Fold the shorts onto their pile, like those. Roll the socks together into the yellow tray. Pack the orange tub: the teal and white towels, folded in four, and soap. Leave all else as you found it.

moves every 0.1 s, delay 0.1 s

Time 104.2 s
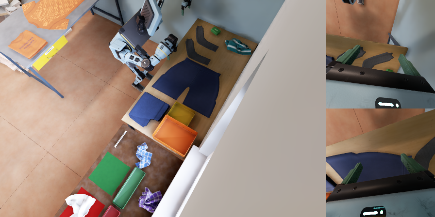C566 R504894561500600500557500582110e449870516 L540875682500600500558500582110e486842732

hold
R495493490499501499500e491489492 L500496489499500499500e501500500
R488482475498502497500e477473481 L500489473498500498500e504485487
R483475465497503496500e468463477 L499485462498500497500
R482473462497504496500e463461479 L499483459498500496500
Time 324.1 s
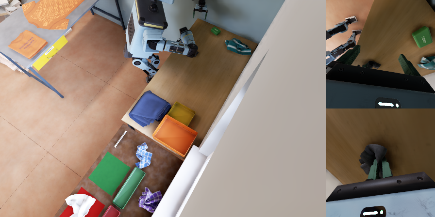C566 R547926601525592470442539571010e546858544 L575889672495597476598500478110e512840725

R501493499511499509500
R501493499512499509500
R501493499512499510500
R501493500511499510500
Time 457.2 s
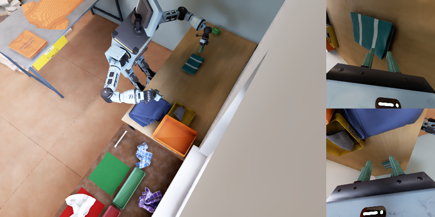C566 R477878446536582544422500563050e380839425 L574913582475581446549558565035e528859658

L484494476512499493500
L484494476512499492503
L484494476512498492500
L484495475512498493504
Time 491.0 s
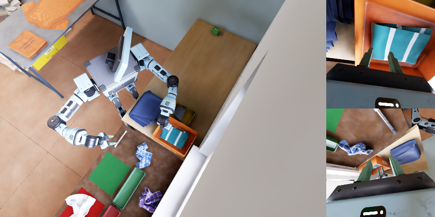C566 R390878348550582526454500589050e293838368 L488908378506600496584493446044e503845455

L515482487501500501500
L515481487
L515482488
L514483488500500500500
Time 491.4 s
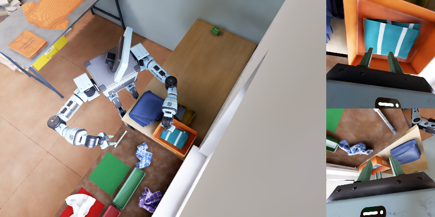C566 R390878348550582526454500589050e293838368 L494900372505600497584495446044e500842451

L509490493
L503497498
L500500500500500500500
hold
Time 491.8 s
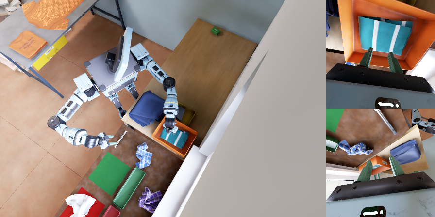C566 R390878348550582526454500589050e293838368 L498895369504600497584495446044e497840448

R501500500500501501500 L499498501e501495501
R504498502500506503500 L496487505
R508496505500511506500 L493474509
R509496506500513507500 L491469511
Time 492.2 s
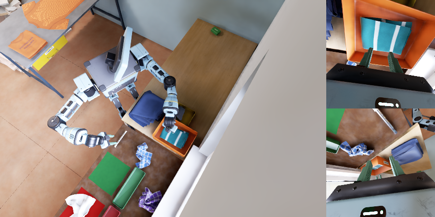C566 R391877349549584523460498592050e293838367 L497891371505600497584495446044e498837449

R509496505500513507497 L491471512500499501500
R509496505500513508500 L490479515500493501500
R510496505500513508500 L489488517500487501500
R510496506500513508500 L488492519500485501500e512494516
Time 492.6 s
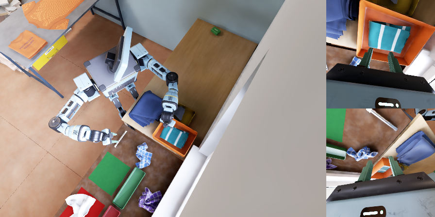C566 R395875351543589514480495598047e297836365 L493880377504600497588495453044e502832454

R509496506500513508500 L488492519499485501500e511492514
R509495506500513507500 L488492519499485501500
R509495505500513507500 L488492519499485502500
R508496505500513508500 L488492519500485502500
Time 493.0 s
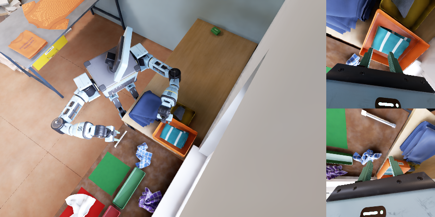C566 R399873354534594506500494600047e304833362 L488877386504600496597496474044e508829460

R509496506500513508500 L488492518500485502500
R509496506500513507500e519487495 L488492518500485502500
R509496506500513507500 L488492519499485501500
R508495506500513508500 L488491519499485501500
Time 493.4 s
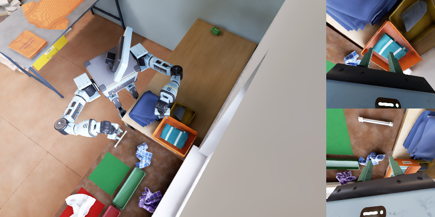C566 R403871356524597500521495598047e312829359 L483873394502600496600498497044e511828466

R508495507500513508497 L488492519500485502500
R509495507500513507500 L488492519500485502500
R508496506500512507500 L489493517500486501500e504492510
R504498504500507505500 L494496510500491500500
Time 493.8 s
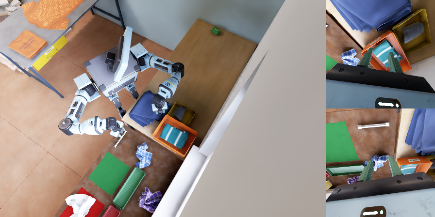C566 R407869359512599496541499591044e322824357 L477870403501600495598500521044e514826471

R501499501 L497498503
L499500500
hold
hold
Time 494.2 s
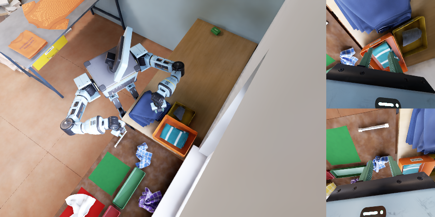C566 R408869359508600496544500590044e326823357 L476869404502600496597500526044e514825473

hold
B498498501
B494493504
B487486508
B480480512
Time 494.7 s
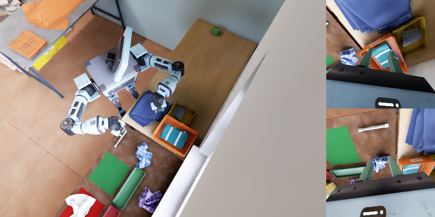C566 R407869360508600496544500590044e325823357 L476869405501600496597500526044e513825473

R497499501500501499500 B475474515
B471470517
B469467518
B469467518
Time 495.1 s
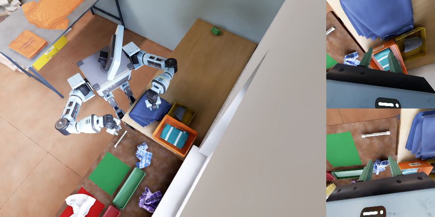C566 R397869363509599496541500591044e316823357 L464869411502600496595500530044e498825482

B471468518
B474471516
B478477514
B483483510
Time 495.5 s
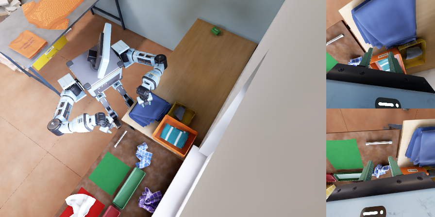C566 R384869367510599497536500593044e303823356 L448869418502600496594500535044e479825490

B490489506
hold
B500499501
B500499500
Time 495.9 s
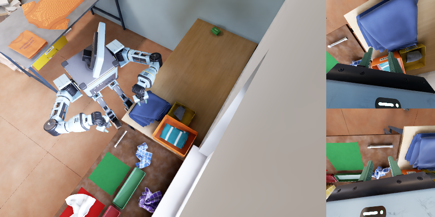C566 R379869368510599497534500594044e299823355 L442869421502600496593499537044e472825493

B500497501
B500494501
B500492501
B501491501
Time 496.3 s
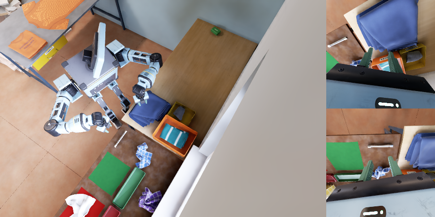C566 R380869367510599497533500594044e299823354 L442869420502600496593500538044e471825493

B501489502
B501488502
B501487502
B501485502
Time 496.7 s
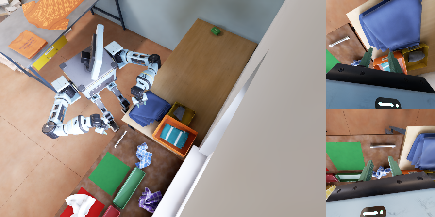C566 R377869364510599497533500594044e296823351 L439869417502600496593500538044e468825490

B502484503
B502483503
B502481503
B502479503
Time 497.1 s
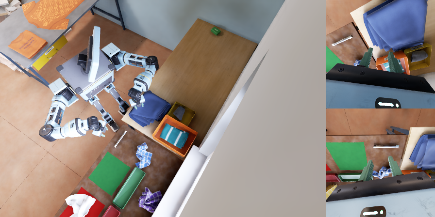C566 R373869359510599497532500595044e292823345 L435869413502600496592500539044e463825486

B502478504
B502477504
B502476504
B502475504
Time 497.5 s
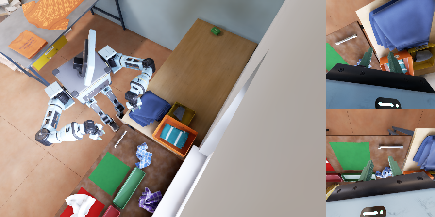C566 R368869352510599497531500595044e287823338 L429869407502600496592500540044e457825480

B502474504
B503472504
B503471505
B503470505
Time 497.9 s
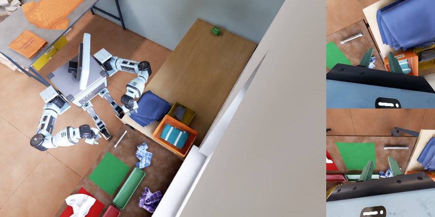C566 R362869344510599497530500595044e281823328 L422869400502600496591500541044e449825473

B503469505
B503468505
B503467506
B503466506
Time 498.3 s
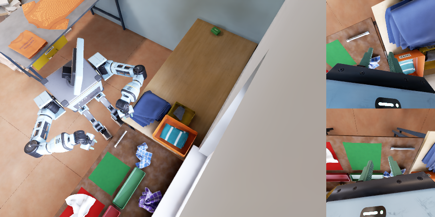C566 R355869334510599497528500596044e274823317 L414869391502600496591500542044e440825465

L500500500 B503465506
B503465505
B504464506
B504463506
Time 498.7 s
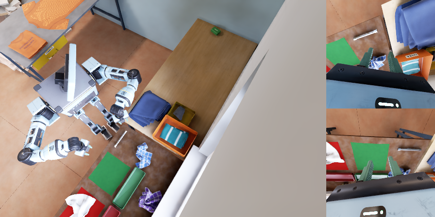C566 R347869323510599497527500596044e267823305 L405869381502600496590500544044e430825455

B504462506
B503462506
R500500500 B503462506
B504461506
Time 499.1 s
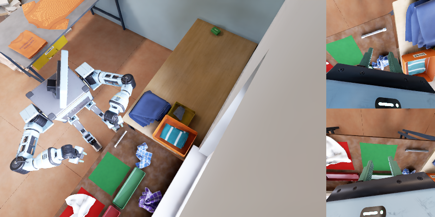C566 R339869311510599498525500597044e259823291 L396869369502600496589500546044e419825444

B504461507
B504460507
B504460506
B504460506
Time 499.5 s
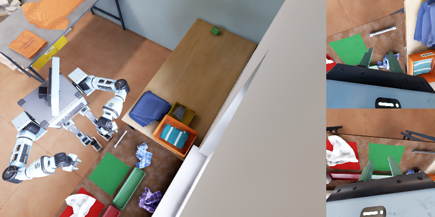C566 R331869298510599498523500597044e252823276 L387869358502600496588500547044e408825433

B504460507
B504459507
B504460507
B504460506
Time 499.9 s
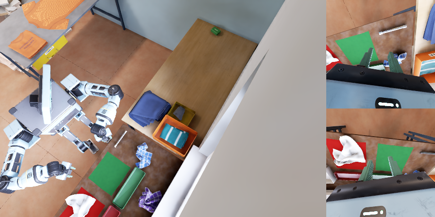C566 R323869285510599498521500598044e244823261 L377869345503600496587500549044e397825421

B503460506
B503460507
B504460507
B504460506
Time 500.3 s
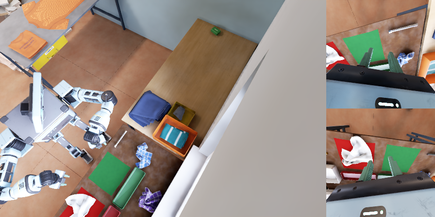C566 R314869271510599498519500598044e236823246 L368869333503600496586500551044e386825409

B504460506
B504461506
B504462506
B503463506
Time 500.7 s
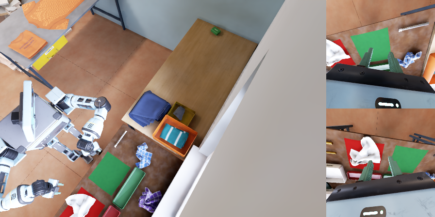C566 R307869257510599498517500599044e229823231 L359869320503600496585500553044e376825397

B503463506
B504464506
B504464506
B503465506
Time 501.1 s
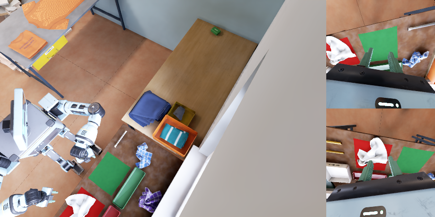C566 R300869245510599499515500599044e223823217 L351869309503600496584500554044e366825385

B503466506
B503467506
B503467505
B503468505
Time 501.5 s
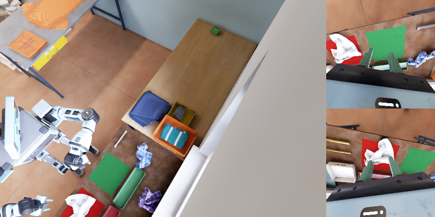C566 R294869233510599499513500599044e217823204 L344869298503600496583500556044e358825375

B503469505
B503470505
B503472504
B503473504
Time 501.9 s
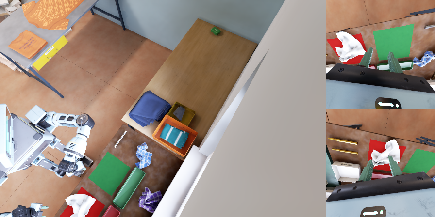C566 R288869222510599499512500599044e212823192 L338869287503600496582500557044e350825365

B502474504
B502475504
B502477504
B502478504
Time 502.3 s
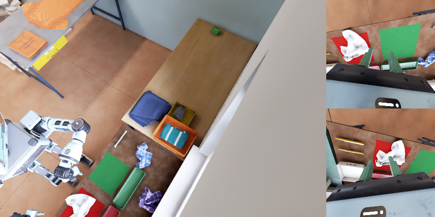C566 R284869212510599499511500599044e208823181 L332869279503600496581500558044e344825356

B502479504
B502480503
B502482503
B502483503
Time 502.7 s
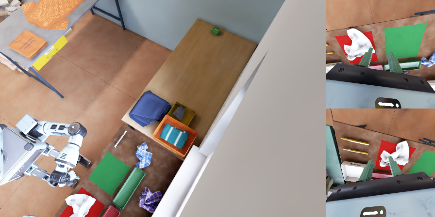C566 R281869205510599499510500600044e205823173 L328869272503600497581500559044e339825349

B501485503
B501486502
B501488502
B501489502
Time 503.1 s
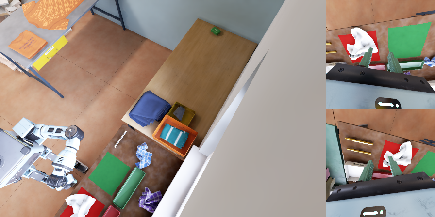C566 R278869200510599499509500600044e203823167 L325869267503600497580500560044e335825344

B501491501
B501492501
B501494501
B500495501
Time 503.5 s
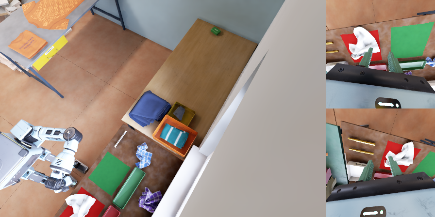C566 R277869196510599499508500600044e202823163 L323869263503600497580500560044e333825341

hold
B500498500
hold
hold
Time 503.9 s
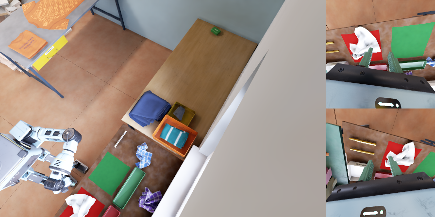C566 R276869195510599499508500600044e201823162 L323869262503600497580500560044e332825340

hold
hold
R503506509500493500500 L504508496500497500500
R506512517500485500500 L509516490500495500500
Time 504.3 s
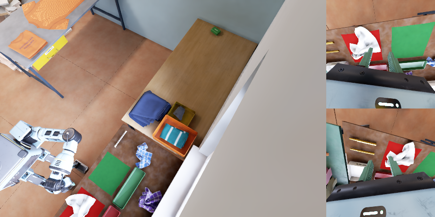C566 R276869195510599499507500600044e201823162 L323869262503600496580500561044e332825340

R507515520500483500500 L511519488499494501500
R506515520500483500503 L511518489499494500497
R506514521500483500500 L511518490499494500500
R506514521500483500500 L510518489499494500500
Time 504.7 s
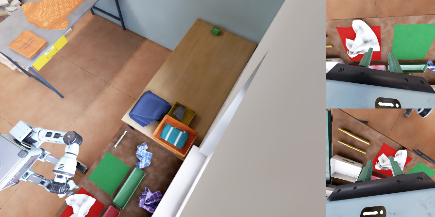C566 R279876204510600502481500598047e207826163 L327878257503600496574501568041e332829336

R507514520500483500500 L510518488499494500500
R507515519500483500500e514504505 L511518489499494500500
R507515520500483499500 L511518489499494500500
R506514520500484500500 L511518489499494501500
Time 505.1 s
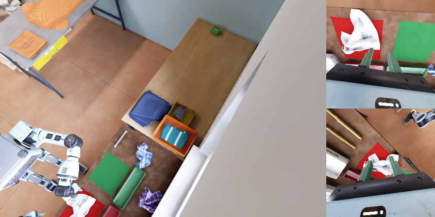C566 R282882213509600504456500590047e214828165 L332886252502600495567502574041e332833332

R505514520500484500500 L511518489499494500497
R506514520500483500500 L510518489499494500500
R506515520500483500500 L510518489500494500500e497506489
R507515520500483500503 L511518489500494500500e497506488
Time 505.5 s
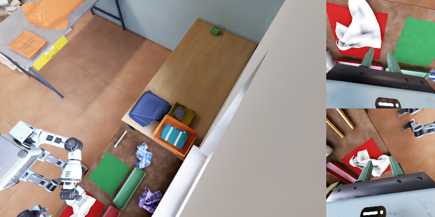C566 R285888222507600506434500575047e221832168 L337894247502600494560503580038e331838328

R507514520500483500500 L511517489499494500500e497508489
R506514520500483500500 L510519489499494500500e497510489
R506513520500483499500 L511517489499494500500e496509488
R505514519500485500500 L509517490499494500500
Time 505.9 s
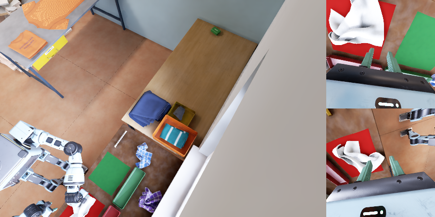C566 R288895231505600508417500555050e228835172 L341902242502600494552504585038e330841322

R504508511500491500500 L506509493
hold
hold
hold
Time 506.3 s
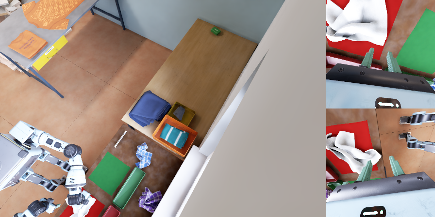C566 R289898235504600508411500545050e232838175 L343905239502600493548505587038e329844319

hold
hold
R503509504500494500496 L501509499
R506518508499489500492 L502518498500501501500
R507521509498487501500 L502522499
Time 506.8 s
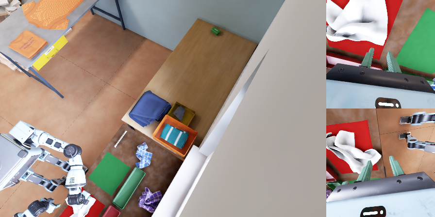C566 R290899236504600509409500542049e233839176 L344906239502600493548505587038e329844319

R507520509498487500497e512505511 L502521499499501500500
R506521509498487500500 L502520498499501500500
R506519508498488500500 L502520498500501500500
R504518504499493500500 L502517499500501500500
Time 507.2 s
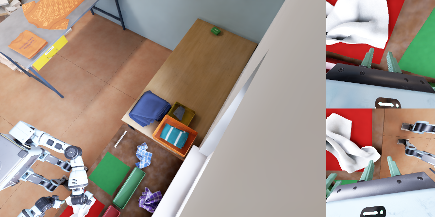C566 R293909240502600506403500523039e239842181 L345916238501600492550506587038e327850317

R502516501 L500513500
R500515500 L500511500
R500515500500500500500 L499511500
R501515500 L500511500
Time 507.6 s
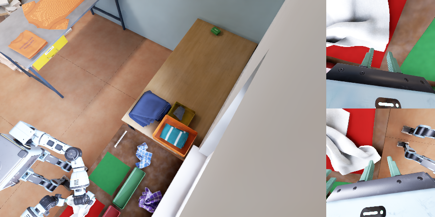C566 R294916241501600505401500517039e240846183 L345922238501600492550506586038e326853316

R501515500 L501511500
R500515500 L500511500
R500514500 L499510500e499502499
R500508500 L500506500
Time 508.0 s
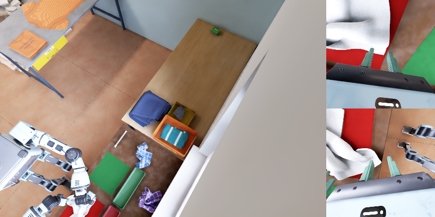C566 R294923241501600506401500517039e240851184 L345927238501600493550506586038e325856315

L501502500
hold
hold
R500502501
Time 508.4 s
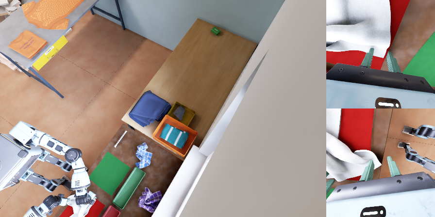C566 R294925241501600506401500517039e240852184 L345929238501600492550506586038e325856315

R501504502499500500500
R501505502
R500505501
hold
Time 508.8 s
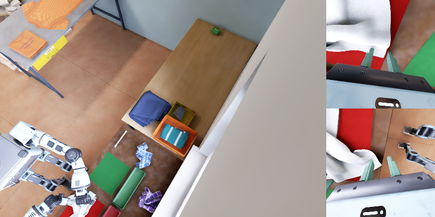C566 R294927242501600505401500517039e241852185 L345929238501600492550506586038e325856315

hold
R501500500500500500492
hold
hold
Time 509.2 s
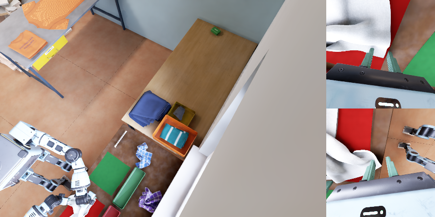C566 R294927242501600505401500517031e241853185 L345929238501600492550506586038e325856315

hold
R500500500500500500492
hold
R500500500500500500493
hold
